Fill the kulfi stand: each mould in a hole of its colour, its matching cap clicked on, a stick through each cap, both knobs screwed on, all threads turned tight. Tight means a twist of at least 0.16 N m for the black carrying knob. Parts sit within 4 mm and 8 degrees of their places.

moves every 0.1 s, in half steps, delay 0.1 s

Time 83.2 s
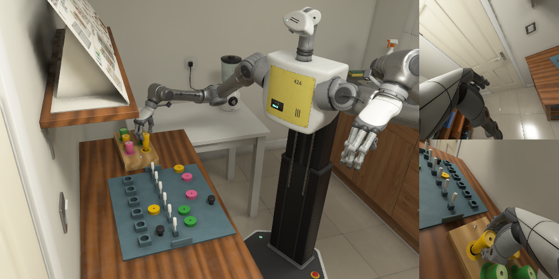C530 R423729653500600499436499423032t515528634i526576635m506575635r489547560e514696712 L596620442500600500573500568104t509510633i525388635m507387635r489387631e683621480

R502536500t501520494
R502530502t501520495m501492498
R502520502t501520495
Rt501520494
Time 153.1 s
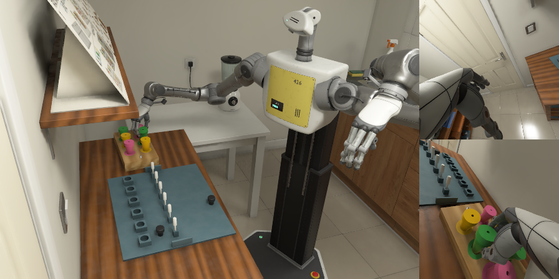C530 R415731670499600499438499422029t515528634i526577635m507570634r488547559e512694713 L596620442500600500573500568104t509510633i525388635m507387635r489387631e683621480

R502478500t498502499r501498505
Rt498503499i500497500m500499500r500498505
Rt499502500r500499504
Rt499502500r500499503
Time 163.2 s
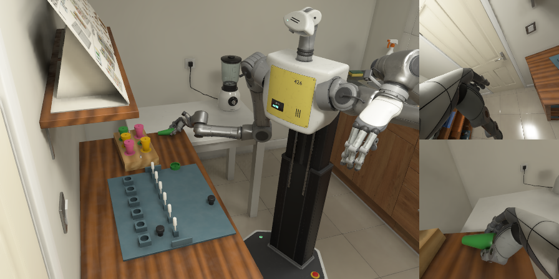C530 R450755716429570492488500599035t514526635i526577636m507577636r489543572e573726671 L596620442500600500573500568104t509510633i525388635m507387635r489387631e683621480

Rt501509498i500496499m500496499r500500499
Rt502519495i499492498m499492497r500500497
Rt502526493i499489497m499489496
Rt502524493i499488497r500500497
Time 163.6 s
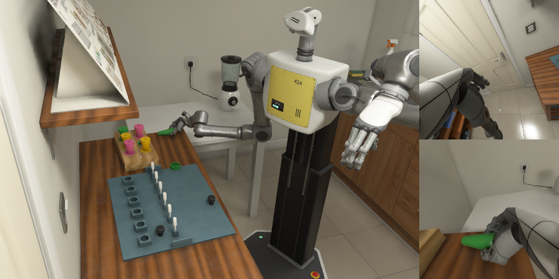C530 R450755716429570492488500599033t515527634i526575636m507576635r489543570e573726670 L596620442500600500573500568104t509510633i525388635m507387635r489387631e683621480

Rt502524493i499487497m500488496r500500497
Rt502524493r500500497
Rt502524493r500500497
Rt502524493r500501497
R499502504t502524493r500501497
Rt502524493r500501497
Rt502524493r500501497
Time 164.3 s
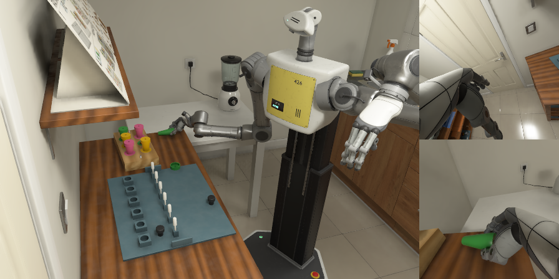C530 R450755717429570492488500599032t515527634i526575636m507576635r489544564e572726671 L596620442500600500573500568104t509510633i525388635m507387635r489387631e683621480

Rt502524493
Rt502524493r500501499
Rt502524493r500501499
R500494502t502524493
R500482502t502524493i498487497
R500468500t502524493
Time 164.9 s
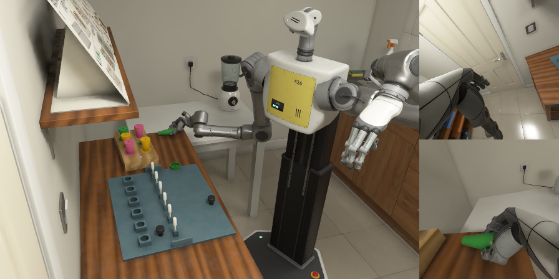C530 R450755717429570492488500599032t515527634i526575636m507576635r489546560e572726671 L596620442500600500573500568104t509510633i525388635m507387635r489387631e683621480

R498458498504498499500t502524493
R495456495513492499500t502524492
R488462487521488498500t502524492
R484468480525484497500t502524493e500496516
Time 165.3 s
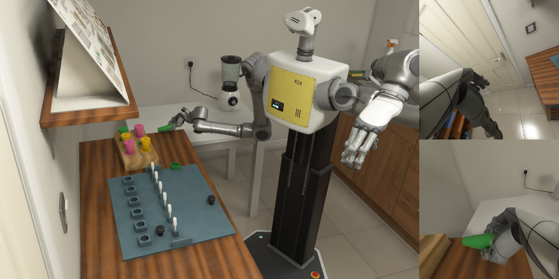C530 R449746715430571494485493599032t515527634i526575636m507575635r489546560e572725673 L596620442500600500573500568104t509510633i525388635m507387635r489387631e683621480

R481472475529480496500t502524493
R481474475532478495500t502524493e501490533
R481476475532478495500t502524493e501480560
R483480476530478494500t502524493e499470582
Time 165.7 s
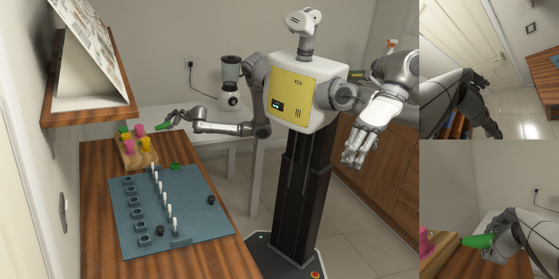C530 R445740710433574501470472591032t515527634i526575636m507575635r489546560e572723681 L596620442500600500573500568104t509510633i525388635m507387635r489387631e683621480

R483482476530476492500t502524493e492468582
R481482475530476492500t502524493e488474565
R481482473528476492500t502524493e484480546
R481482473528476492500t502524493e481482539
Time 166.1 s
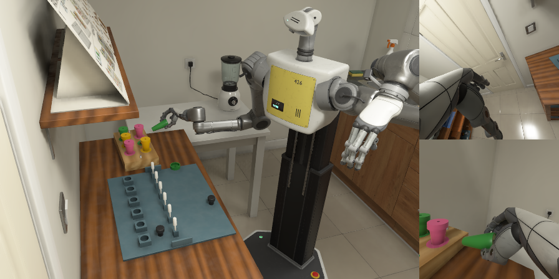C530 R441736704437577508454455576032t515527634i526575636m507575635r489546560e570717695 L596620442500600500573500568104t509510633i525388635m507387635r489387631e683621480

R481482475528476492500t502524493e479482538
R483482476529476490500t502524493e477480540
R483482476529476490500t502524493e473476541
R481484475529476490500t502524493e470474543
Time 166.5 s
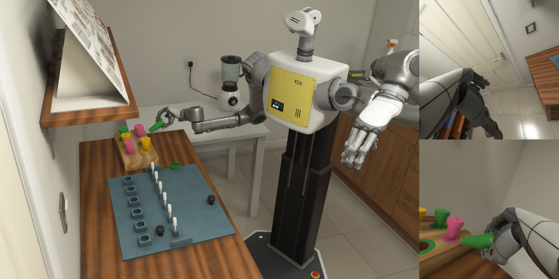C530 R437733699440579514440445558032t515527634i526575636m507575635r489546560e566715701 L596620442500600500573500568104t509510633i525388635m507387635r489387631e683621480

R481486473527476488500t502524493e466474544
R481484473527476488500t502524493e462470545
R481484473527476488500t502524493i498487496
R483486476526476485500t502524493
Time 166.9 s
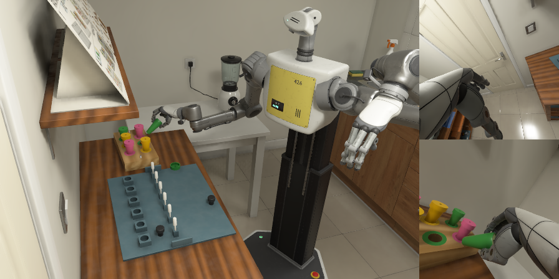C530 R433729693444580521427441534032t515527634i526575636m507575635r489546560e559709710 L596620442500600500573500568104t509510633i525388635m507387635r489387631e683621480

R483486476526476485500t502524493
R481486473526476485500t502524493
R481486473526476485500t502524493
R481486475526476485500t502524493e442448541
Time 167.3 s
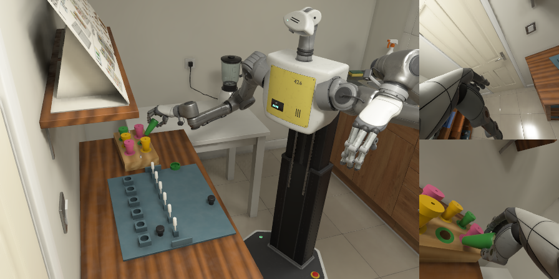C530 R428727686450581529416446505032t515527634i526575635m507575635r489546560e546699720 L596620442500600500573500568104t509510633i525388635m507387635r489387631e683621480

R481488475524476483500t502524493
R483488474524476483500t502524493
R481488473524476483500t502524493
R481488473523476480500t502524493
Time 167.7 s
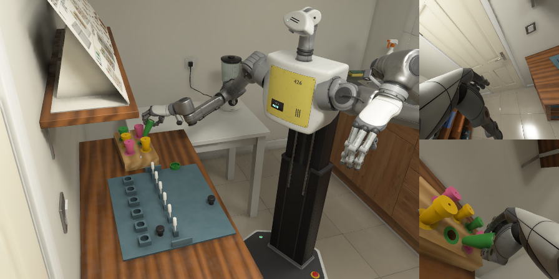C530 R425725681453581536412457483032t515527634i526575635m507575635r489546560e536690726 L596620442500600500573500568104t509510633i525388635m507387635r489387631e683621480

R483490474523476480500t502524493
R483492474523476480500t502524493e428432513
R481494473523476478500t502524493
R483496476521478480500t502524493
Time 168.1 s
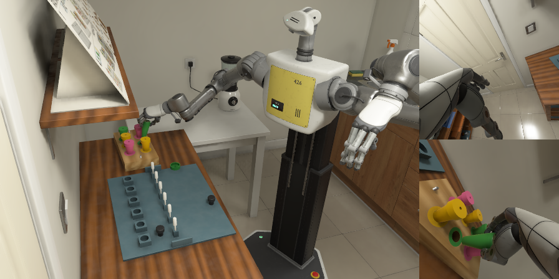C530 R420723676458580543412475460032t515527634i526575635m507575635r489546560e522677730 L596620442500600500573500568104t509510633i525388635m507387635r489387631e683621480

R485500476518480482500t502524493
R488504481514484485500t502524493
R492508490508488490500t502524493
R497508495503494495500t502524493
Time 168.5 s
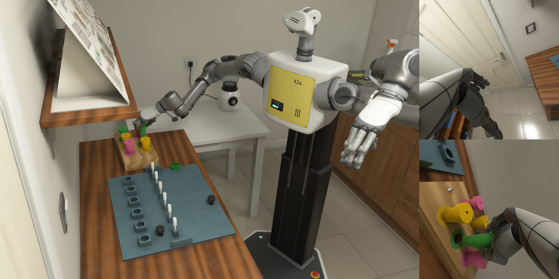C530 R417724671462579548417494445032t515527634i526575635m507575635r489546560e509666729 L596620442500600500573500568104t509510633i525388635m507387635r489387631e683621480

R500502498500498498500t502524493
Rt502524493
Rt502524493
R502498500500500500500t502524493
R502502500500500498500t502524493
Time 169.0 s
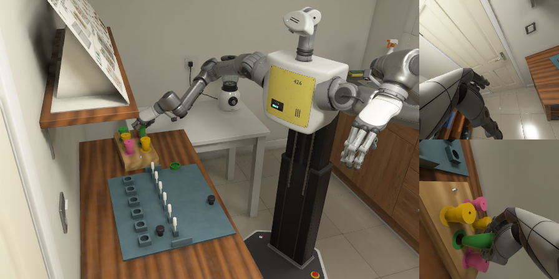C530 R416725670463579549418497443032t515527634i526575635m507575635r489546560e507665728 L596620442500600500573500568104t509510633i525388635m507387635r489387631e683621480

R501510496498500498500t502524493
R501518494497500497500t502524493
R502524498t502524493
R502528502t502524493
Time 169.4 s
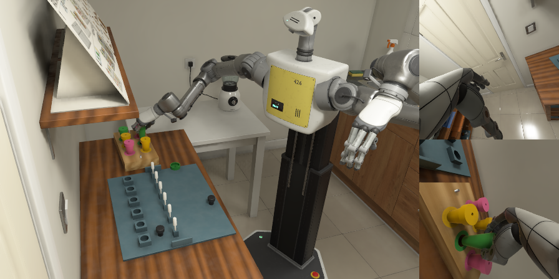C530 R416728669465580548418498443032t515527634i526575635m507575635r489546560e507668727 L596620442500600500573500568104t509510633i525388635m507387635r489387631e683621480

R502534500t502524493
R502534500500500500500t502524493
R502530500t502524493e500516492
R502520500t502524493e499510494
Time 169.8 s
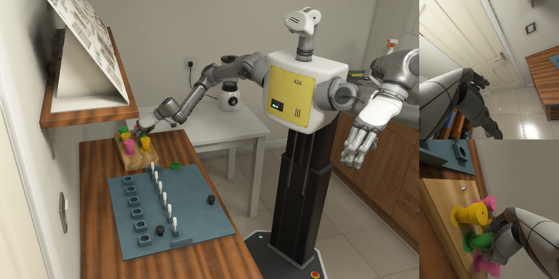C530 R416735669465580548418498443032t515527634i526575635m507575635r489546560e508672725 L596620442500600500573500568104t509510633i525388635m507387635r489387631e683621480

R502506500t502524493
Rt502524493i498487497
Rt502524493
Rt502524493
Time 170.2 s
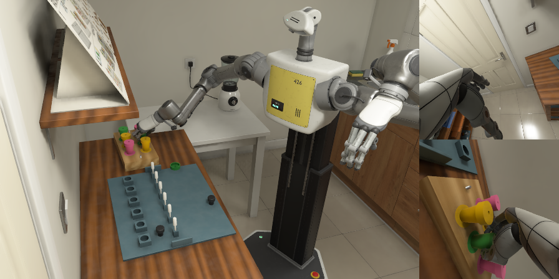C530 R416737669465580548418498443032t515527634i526575635m507575635r489546560e508673725 L596620442500600500573500568104t509510633i525388635m507387635r489387631e683621480

Rt501512497i499493498m500494498
R502498502t500499500i501500500m500499500
Ri500501500m500501500
hold
Rt500501500i500501500m500501500
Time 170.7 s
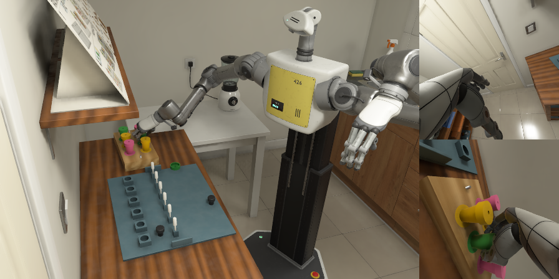C530 R416737669465580548418498443035t514525634i526576636m507576635r489546560e508673725 L596620442500600500573500568104t509510633i525388635m507387635r489387631e683621480

Rt500499500i500501500m500501500
Rt499496500i500505500m500505500r500500501
Rt499491500i500508500m500508500r500498505
R502490500r500499506
R502478500t499495500r500499506
R502462500t500499500r500499506
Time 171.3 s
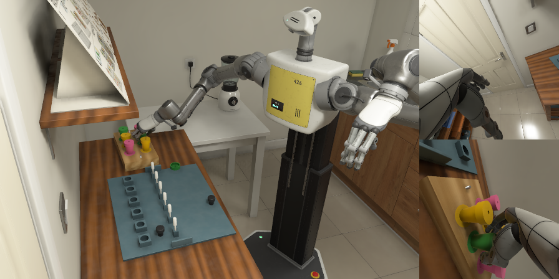C530 R416737669465580548418498443050t513518634i526584636m507584635r489545564e508673725 L596620442500600500573500568104t509510633i525388635m507387635r489387631e683621480

R504444499r500499505
R519440486502502500500
R540448466504502501500
R561470448506504501500e485510486
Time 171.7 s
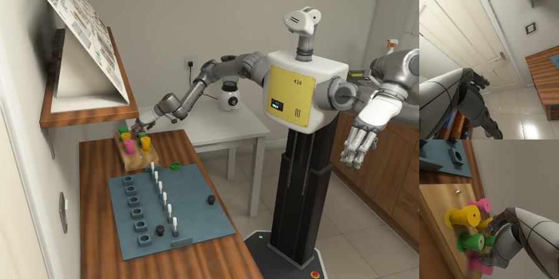C530 R418727667465580548418498443052t513516634i526585636m507585635r489544571e506667727 L596620442500600500573500568104t509510633i525388635m507387635r489387631e683621480

R574490432507506504500e482538471
R577508427507506504500
R580520425507504504500
R579528427508504502500
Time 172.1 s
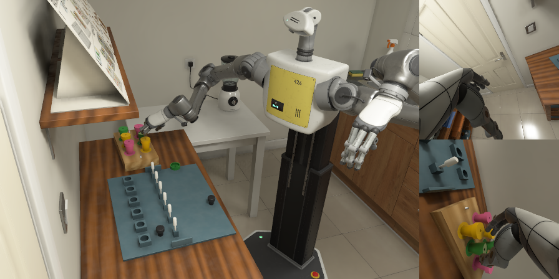C530 R432724654464577553416499446052t513517634i526585636m507585635r489544571e504673722 L596620442500600500573500568104t509510633i525388635m507387635r489387631e683621480

R579534429508504502500
R577540429507504504500e502586427
R577546429507504504500e505582423
R569550437506504501500
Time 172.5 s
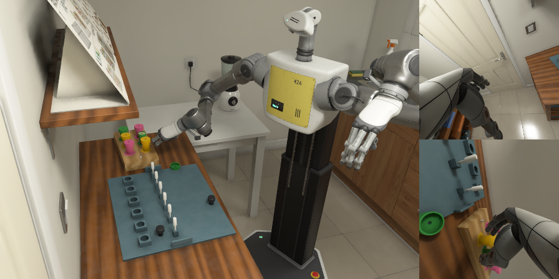C530 R449731639464573558415499448052t513517634i526585636m507585635r489544571e504692709 L596620442500600500573500568104t509510633i525388635m507387635r489387631e683621480

R559552447506504501500
R545548461
R525536479
R512522492
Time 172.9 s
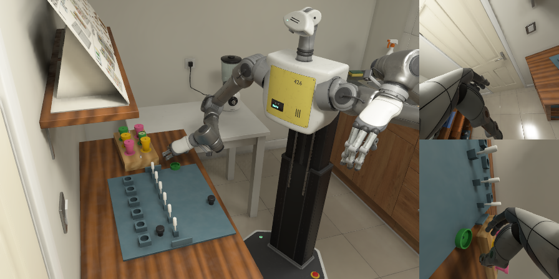C530 R461741627464570562413500450052t513517634i526585636m507585635r489544571e508706695 L596620442500600500573500568104t509510633i525388635m507387635r489387631e683621480

R504510501
R500502502500500500500
hold
hold
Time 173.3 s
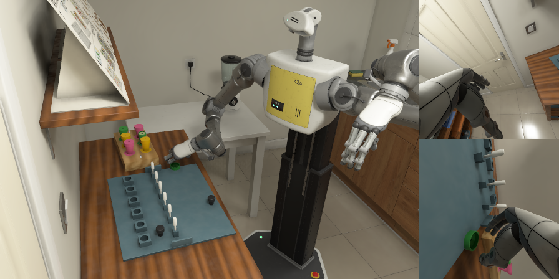C530 R463744626464570562413500450052t513517634i526585636m507585635r489544571e509707694 L596620442500600500573500568104t509510633i525388635m507387635r489387631e683621480

Rt500499500i500502500m500499500
Rt499494501i498508501m499488495
Rt497484501i494518501m498472479
Rt497478500i493519500m499466458
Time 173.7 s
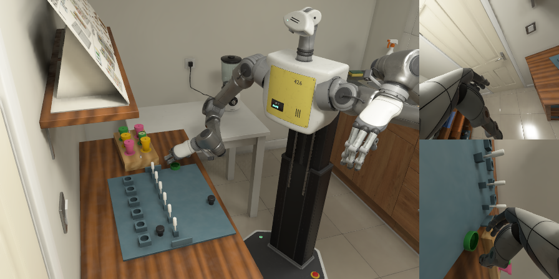C530 R463744626464570562413500450055t512513635i525590636m506578632r489544571e509707694 L596620442500600500573500568104t509510633i525388635m507387635r489387631e683621480

Rt497480498i493518498m501476454
Rm501490469
Rm501499488
Rm501500495
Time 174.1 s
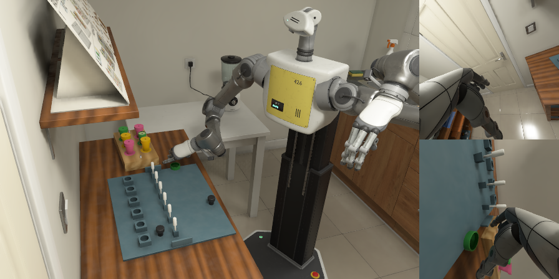C530 R463744626464570562413500450072t509491633i517611635m506547583r489544571e509707694 L596620442500600500573500568104t509510633i525388635m507387635r489387631e683621480

hold
R502500502t501504501i500493501
Rt501508501i499489501
R501504504500502500500t502510501i500487501
R499506504500502502500t502510500i500489500
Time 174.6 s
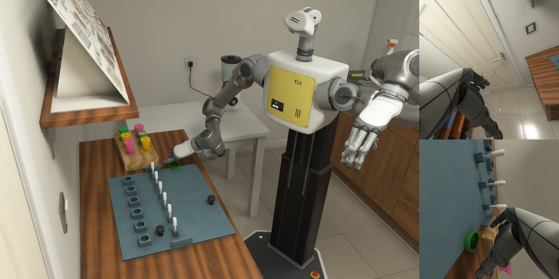C530 R463744626464570562413500450066t509494634i517605635m507547580r489544571e509707694 L596620442500600500573500568104t509510633i525388635m507387635r489387631e683621480

R499508504498502502500t502509500i500490500
R502508502498502502500t502509500i500496500
R502508502497502503500t502509500i500496500
R499510504t500501500i500497500
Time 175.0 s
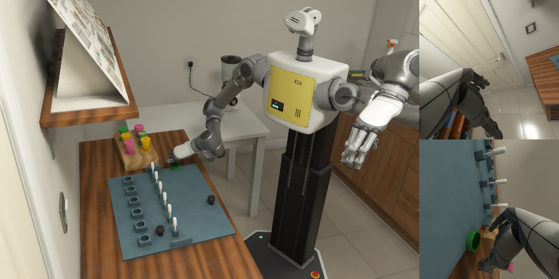C530 R463746626465570562412499452047t511506634i516592636m507547580r489544571e510708694 L596620442500600500573500568104t509510633i525388635m507387635r489387631e683621480

R499510504500502502500t500507500i501488500m500500498r500500498
R501510504500502502500t500500499i500499500m499500500r500500501
R502508502497502503500t500502500i499501500
R499508504t500501500i499504500e496498501
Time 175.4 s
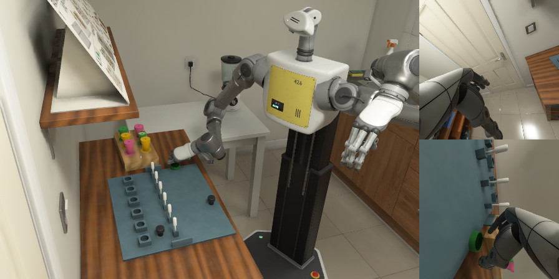C530 R463748627464569562412497453037t512513634i517584636m507547579r489544570e511709694 L596620442500600500573500568104t509510633i525388635m507387635r489387631e683621480

R499506504t500501500m500500501
hold
R502502502
hold
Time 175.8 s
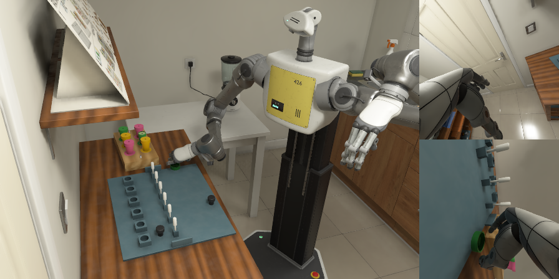C530 R462750627464570562412495454039t512513634i516588636m506547580r489544572e511709694 L596620442500600500573500568104t509510633i525388635m507387635r489387631e683621480

hold
hold
R500510502500500502500
R500520502497498503500i500499500
